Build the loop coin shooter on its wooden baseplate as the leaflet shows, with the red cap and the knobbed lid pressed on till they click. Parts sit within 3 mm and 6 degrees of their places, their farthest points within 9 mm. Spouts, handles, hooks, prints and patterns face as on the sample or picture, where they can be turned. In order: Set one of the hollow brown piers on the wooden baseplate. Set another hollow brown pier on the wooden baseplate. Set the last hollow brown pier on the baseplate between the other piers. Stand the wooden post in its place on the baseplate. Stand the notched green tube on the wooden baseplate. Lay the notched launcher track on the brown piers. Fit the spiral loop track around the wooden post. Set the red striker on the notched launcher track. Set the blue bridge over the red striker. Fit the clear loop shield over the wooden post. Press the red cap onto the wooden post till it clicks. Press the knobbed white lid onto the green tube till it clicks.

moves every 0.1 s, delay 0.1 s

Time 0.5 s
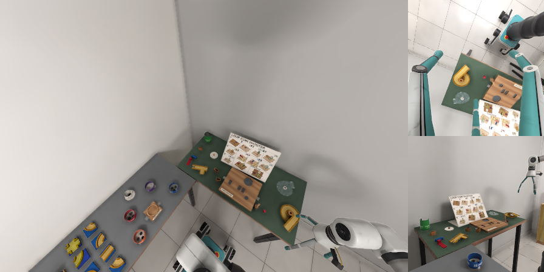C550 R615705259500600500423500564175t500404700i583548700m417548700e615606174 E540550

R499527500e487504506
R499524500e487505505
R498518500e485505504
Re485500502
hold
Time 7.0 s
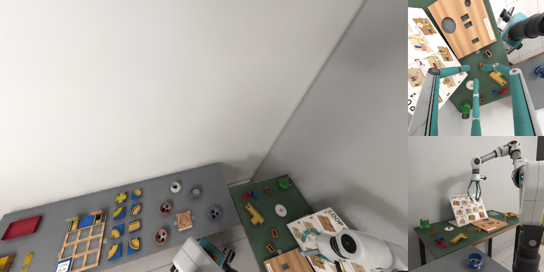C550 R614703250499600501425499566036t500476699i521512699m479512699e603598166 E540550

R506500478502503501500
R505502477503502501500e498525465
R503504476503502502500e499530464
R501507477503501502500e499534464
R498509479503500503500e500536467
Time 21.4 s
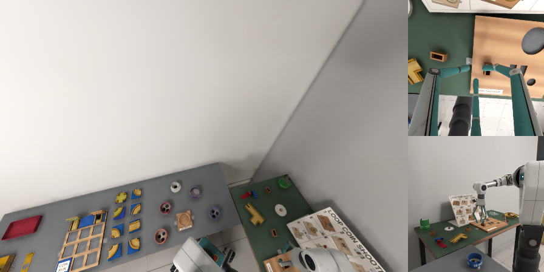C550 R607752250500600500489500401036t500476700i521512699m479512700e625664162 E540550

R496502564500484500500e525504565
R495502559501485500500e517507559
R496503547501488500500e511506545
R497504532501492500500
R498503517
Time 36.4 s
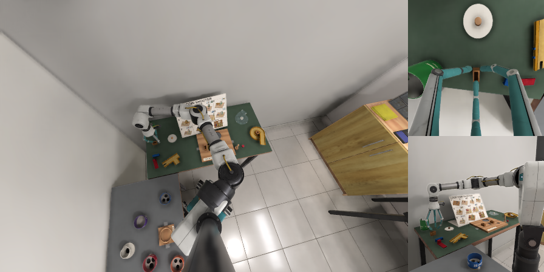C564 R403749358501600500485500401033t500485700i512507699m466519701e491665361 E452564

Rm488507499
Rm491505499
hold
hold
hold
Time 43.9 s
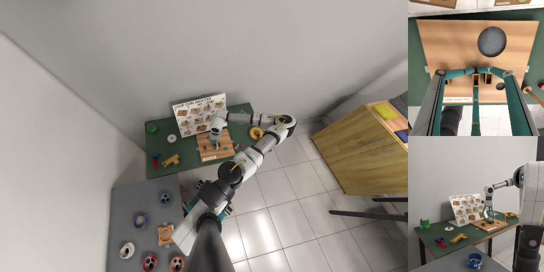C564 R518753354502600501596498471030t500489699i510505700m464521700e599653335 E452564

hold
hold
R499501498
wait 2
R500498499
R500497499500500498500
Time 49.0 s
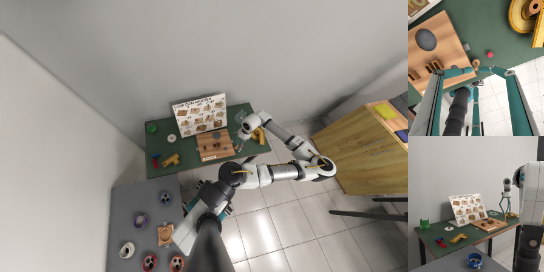C564 R562735346500600500576500434042t500484700i513508700m456526699e621651280 E452564

Rm513493501
Rm512493501
Ri502501500m512493500
Rm512493500
Rm512493499
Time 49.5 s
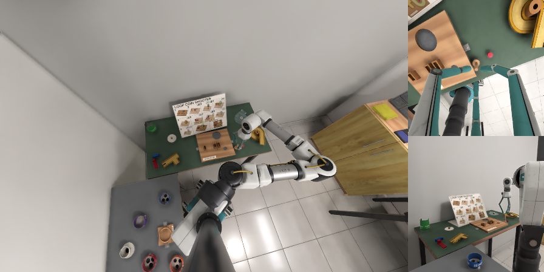C564 R562735346500600500576500434033t500480700i517510699m475515700e621651280 E452564

hold
hold
hold
R499505499t500501500i499499500
R499512498500501500500t500506498i494496498m506496498
R499519498t500501500i499500500m501499500
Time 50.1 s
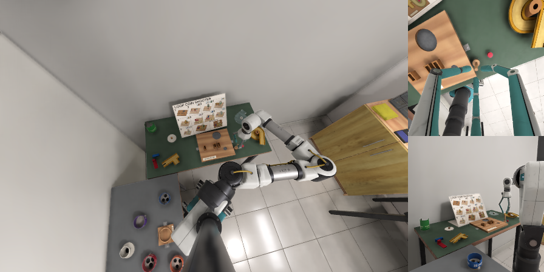C564 R562736346500600500575500434024t500482699i516509699m484510699e621651281 E452564

R499524499t500502499i497499499m503498499e499508506
R499526500t500498501i503502501m498501501e499509507
R499527500i502501501e500509506
R499526499e499507507
R499524499e500507505
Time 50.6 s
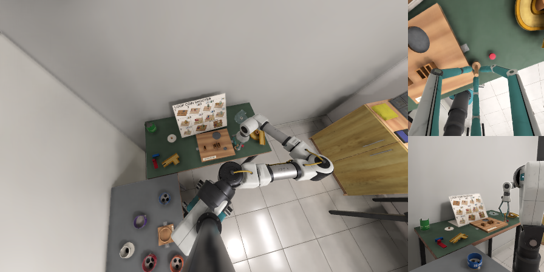C564 R561747346500600500575500434024t500482699i516509699m484509699e621654283 E452564

R499519499
R499514499
R499507499
hold
R499500500
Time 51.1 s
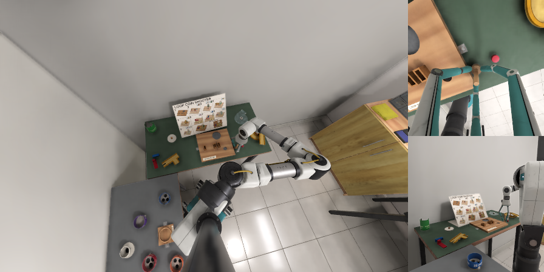C564 R561754346500600500575500434025t500481699i516510699m484509699e621655284 E452564

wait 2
Rt500503500i498498500m501499500
Rt500505500i496497500m503498500
Rt500505500i496497500
Rt500505500i496498500m503498500
Rt500505500i496498500m503498500
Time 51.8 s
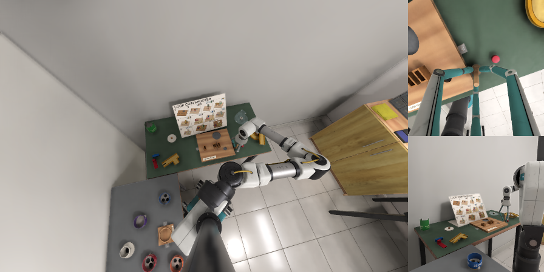C564 R561754346500600500575500434016t500487699i512507699m487507699e621655284 E452564

Rt500505500i496498500m503498501
Rt500505500i496498500m503498501
Rt500501500i499500500m500501500
Rt500504498i494497497m506497497
Rt500507497i489493495m511494495
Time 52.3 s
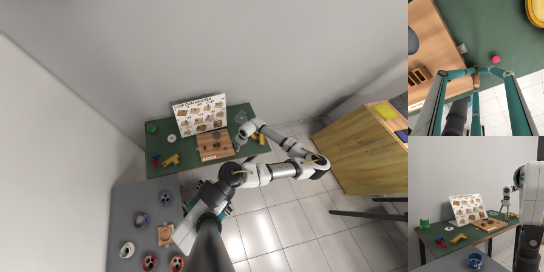C564 R561754346500600500575500434009t500492700i509506700m489506700e621655284 E452564

Rt500510496i486491494m515491494
Rm514492494
R499498499i486493494
R499494499
R498488499
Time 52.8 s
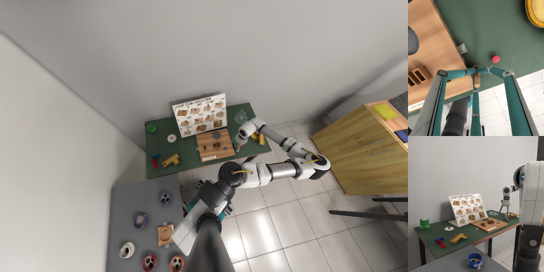C564 R561753346500600500575500434006t500493699i508504699m490505699e621655284 E452564

R492481499
R483477499e498500510
R468480498e497504522
R456486497
R452493497
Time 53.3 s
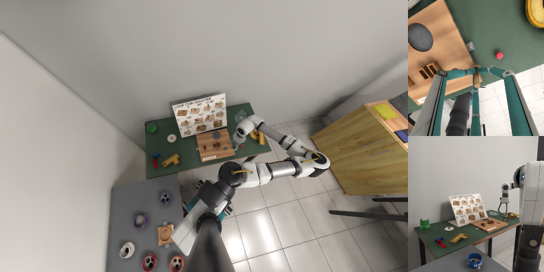C564 R552746346500600500575501434006t500493699i508504699m490505699e620655290 E452564

R456497497500499500500
R468501498
R479503498
R489503498
hold
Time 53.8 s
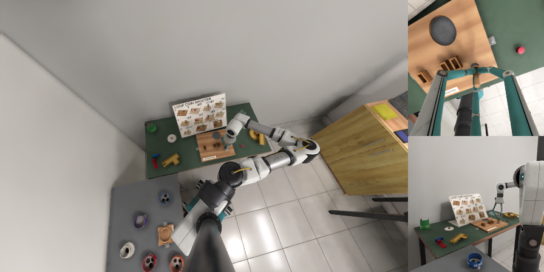C564 R540747345500600500575500434006t500493699i508504699m490505699e617656303 E452564

hold
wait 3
R500499499
R501499499
hold
hold
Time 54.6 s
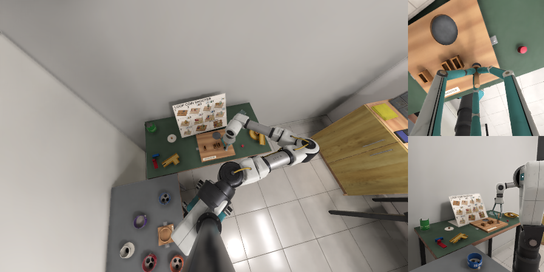C564 R540747345500600500575501434006t500493699i508504699m490505699e617656303 E452564

Ri486494495m514494495
hold
hold
R499502500500500499500
R498505501e498504505
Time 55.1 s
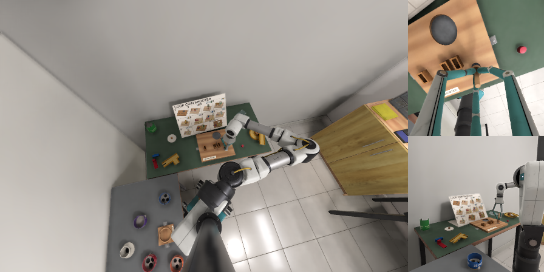C564 R540747345500600500575501434006t500493699i508505699m490506699e617656303 E452564

R498508501
R499509500501501499500
R499508499
R499507499
R499507499500500500500
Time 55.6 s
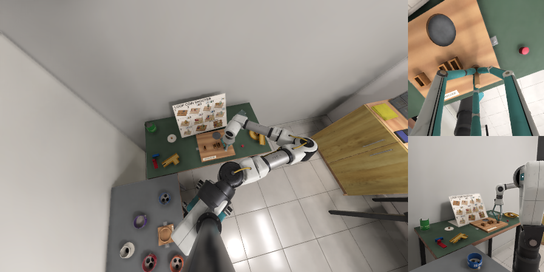C564 R540751345501600501575500434006t500493699i508505699m490506699e616657306 E452564

R500508499
R500510499
R500511499
R500510499t500507498i485495495m514493495
Rt500509497i486493495m513493495
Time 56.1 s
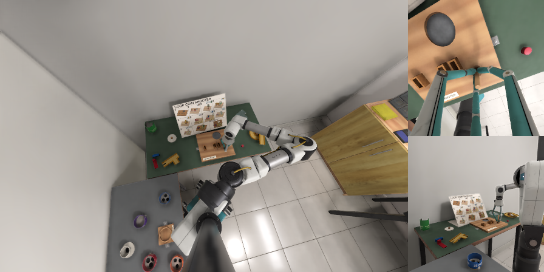C564 R540753346501600501575500434006t500493698i509504699m490506698e616656307 E452564

R500504499
R500500499
R500499499
hold
hold
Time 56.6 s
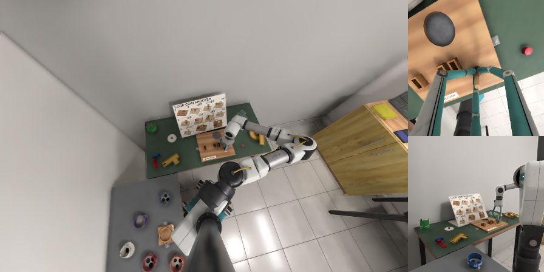C564 R540753346501600501575500434006t500493698i508504699m490505698e616656307 E452564

hold
Rt500505499i493497498m507497498
Rt500499500i500500501m501500500
Ri501500500m499500500
Rt500499500i501501500m499501500
Rt500498500i502501500m498501500
Rt500497500i503502500m498502500
Rt500493500i505504500m495503500
Ri506505500m494504500
Ri505505501m494504501
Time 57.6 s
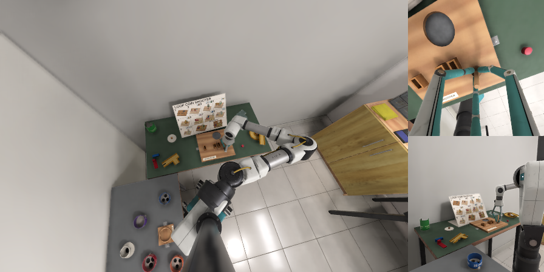C564 R540753345501600501575500434017t500486699i513507699m486508698e616656307 E452564

Ri502502501m498502501
R499495499t500499501i499500501m502499501
R499487499i499499500m504498500e502504494
R500476499
R500466499
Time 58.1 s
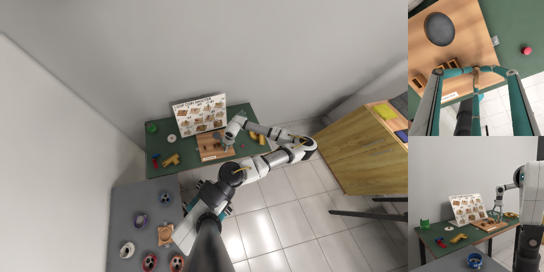C564 R540751345501600501575500434023t500483700i515509700m484509700e616657305 E452564

R499461499
R498459500500499500500e502499494
R491462502500496500500e498501505
R479467505500492500500e492501522
R464475509499487500500e482500544
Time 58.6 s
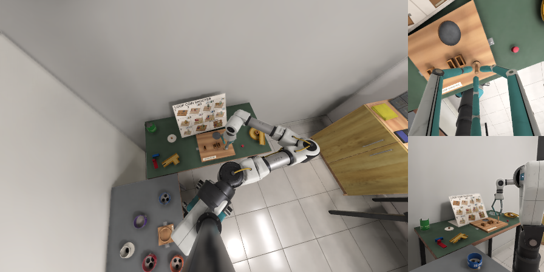C564 R537733346500600501578500437022t500483700i515509700m485509699e616656306 E452564

R451484514499482500500e473499559
R443491516499479500500e464498567
R440495517500477500500e457498567
R438497517500476500500
R438498517500476500500
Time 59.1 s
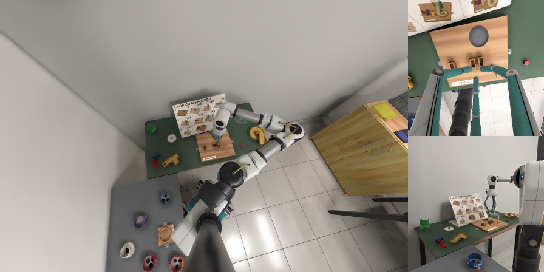C564 R517729352501600500592499460022t500483700i515509700m485509699e600655334 E452564

R438498517500477500500
R439498516500477501500
R439498516501477501500
R440498516501477501500
R439498516501477501500
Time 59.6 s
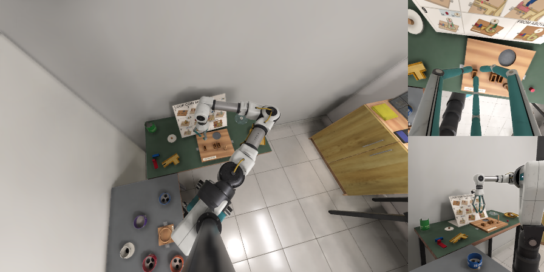C564 R490729360501600500600499495022t500483700i515509700m485509699e575654355 E452564

R439498517500476501500e446498527
R440498516500476501500e445496523
R440498516500476501500
R440497516501477501500
R439498516501477501500
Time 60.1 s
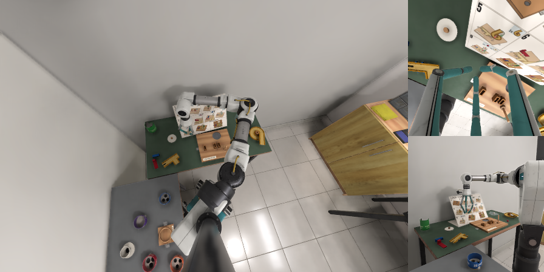C564 R464729368500600499595500530022t500483700i515509700m485509699e549654366 E452564

R439498516501477501500
R439498516500477501500
R440497517500477501500
R440497517501476501500e442498500
R440498517501476501500e440498497
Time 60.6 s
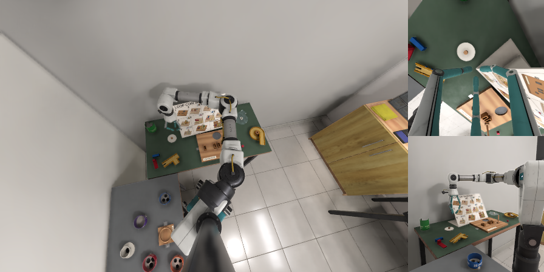C564 R437728376500600499579501561022t500483700i515509700m485509699e523654369 E452564

R439498516501476501500
R439498516501477501500
R440498516501477501500
R441498516501477501500
R441499516501477501500
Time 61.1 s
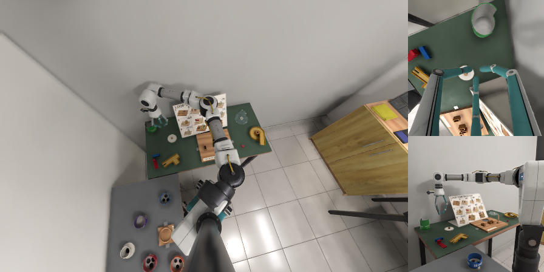C564 R411728383500600499553501585022t500483700i515509700m485509699e495654363 E452564

R443501516501478501500
R449505514501480501500
R458509511501483501500
R472513507502488501500
R484514503502493500500
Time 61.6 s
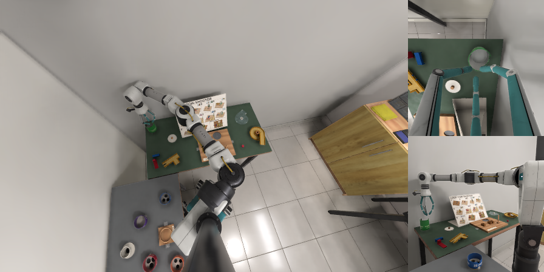C564 R389730390500600498525502597022t500483700i515509700m485509699e466656347 E452564

R494509501
hold
hold
R502499498
R502499498
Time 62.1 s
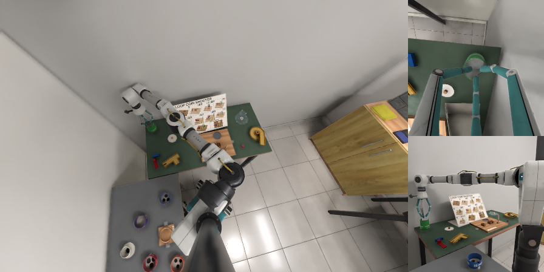C564 R386734392500600499521501598022t500483700i515509700m485509699e462657343 E452564

hold
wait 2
Rt500493500i508504500m492505500
Rt500487501i513507501m487508501
Rt500486501i513508501m486508501
Rt500486501i513508501m486508501
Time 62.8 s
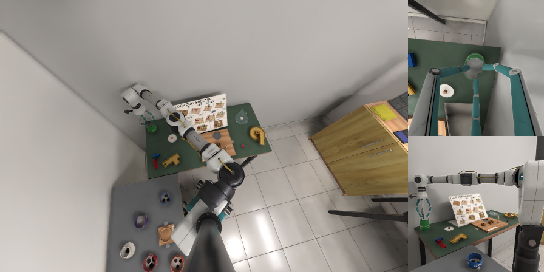C564 R386734392500600500521500598052t500469701i528516701m472517700e462657343 E452564

Rt500487500i513507500m487507500
Rt500487499i512507499m487507499
Rt500488499i510506499m490505499
Rt500491499
hold
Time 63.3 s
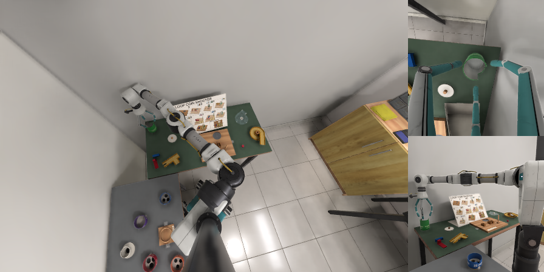C564 R386734392500600500521500598088t500450700i544525700m456525700e462657343 E452564

hold
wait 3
R503504496500501501500
R503510495
R504517496500502500500
R502520496
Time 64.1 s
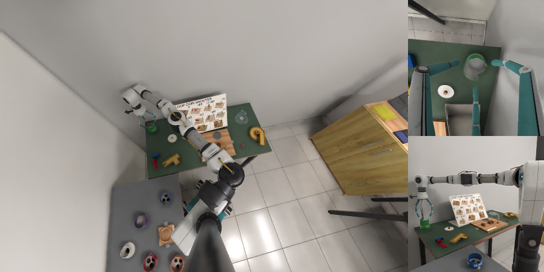C564 R386736391499600499522501598089t500449700i544526700m456525700e464659345 E452564

R501518497
R501513497
R502507497
hold
hold
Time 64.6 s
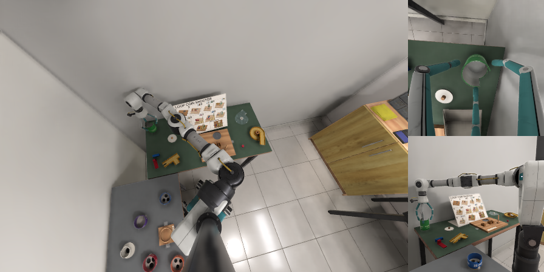C564 R386743391500600499523501597089t500449700i544526700m456525700e463662344 E452564

hold
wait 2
Rt500505500i495497500m505498500
Rt500511500i491494500m510495500
Rt500505500i496498500m504498500
Rt500505499i494496499m506496499
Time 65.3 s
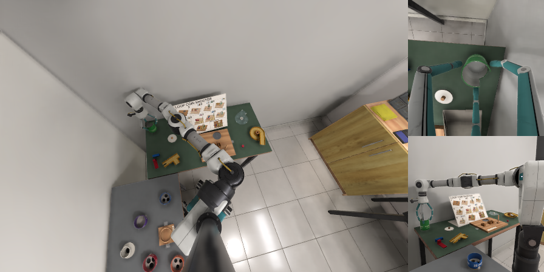C564 R386743391500600499523501597071t500458699i536521699m464521699e463662344 E452564

Rt500502500i498499500m502499500
Ri497498500
Rt500507499i492496499m508496499
Rt500511498i487492497m513492497
Rt500511498i486492497m514492497
hold
R502495497m512493498
R502489497t500509499i488493498
R507483494500503500500t500508499i489493498m511493498
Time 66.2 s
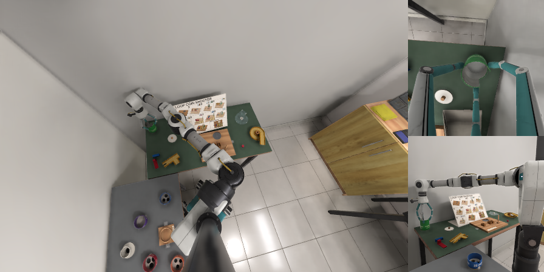C564 R387743391500600499523501597066t500461699i534520699m466520699e464661344 E452564

R516478489500509500500
R527479483500515500500m510494498
R535482479500519500500
R539488475500521500500
R540493473499523500500
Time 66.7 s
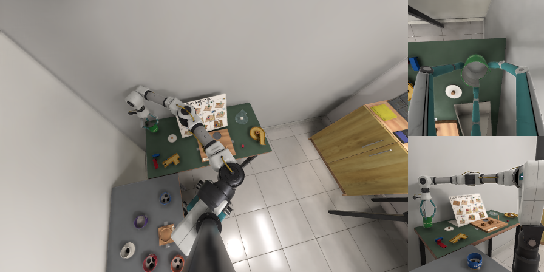C564 R395735386500600500540500592066t500461699i534520699m466520699e483657358 E452564

R539496472499523500500
R539497473499523500500
R539498473499523500500
R540498474499524500500
R540498474499524500500
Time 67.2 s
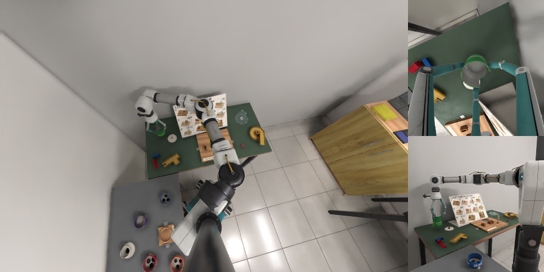C564 R414734373499600500571501570066t500461699i534520699m466520699e504656366 E452564

R540498476499524499500e538498508
R539498477499523499500e537496506
R539498479500523499500
R540498481500523500500
R541498483499523500500
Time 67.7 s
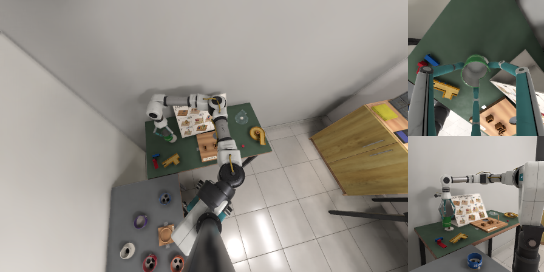C564 R429733365499600501590501544066t500461699i534520699m466520699e521654368 E452564

R541498485499523499500
R541498487499523499500
R541498488500524499500
R541498490500524500500
R541498492500523500500
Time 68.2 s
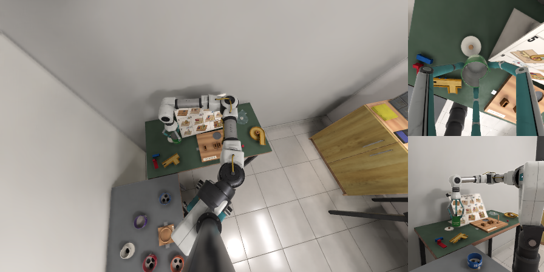C564 R449733359499600501600501507066t500461699i534520699m466520699e538655368 E452564

R541498494499523500500
R542498496499523499500
R542498498499523499500
R542498500500523499500
R542498502500523500500
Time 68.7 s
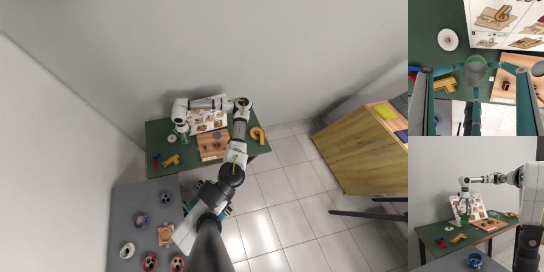C564 R465733358499600500597501475066t500461699i534520699m466520699e556655364 E452564

R543498503500523499500
R543498505500523499500
R543498507500523499500
R543498509500523500500
R544498511500523500500
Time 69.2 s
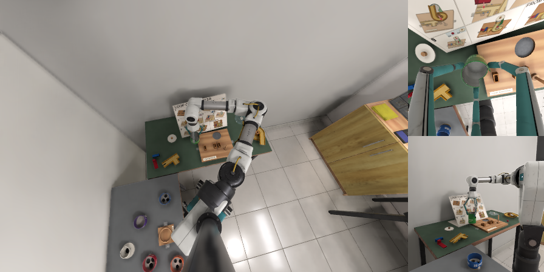C564 R484733361500600500582501443066t500461699i534520699m466520699e574655356 E452564

R544498512500523500500
R543498512500523499500
R543498512500524499500
R544498513500524499500
R544498513500523500500
